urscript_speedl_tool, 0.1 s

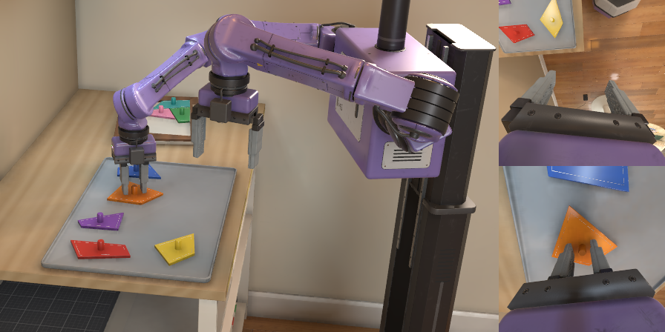R -224 859 1697, 0 100 0, 95 0 30, 32. L -11 594 1319, 0 100 0, 94 0 -34, 94. Camera 1685, 2 42 91, 100 -5 0

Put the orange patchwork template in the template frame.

speedl(in_tool([0.000, 0.000, 0.000, 0.00, 0.00, 0.00]), a=5) # right
rq_move(235) # right
speedl(in_tool([0.000, 0.000, 0.000, 0.00, 0.00, 0.00]), a=5) # left
rq_move(0) # left
